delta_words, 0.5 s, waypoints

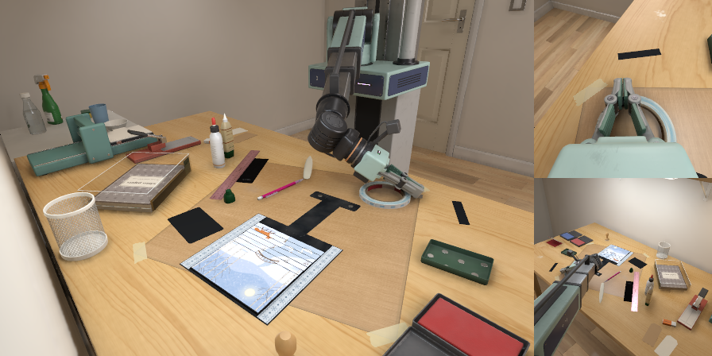R 304 361 644, 80 50 -34, -40 0 -92, 1. Camera 382, -2 44 90, 100 5 0

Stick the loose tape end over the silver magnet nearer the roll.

R left 1 down 1 near 4 tipaway 15 cw 9 tipright 3 close 1
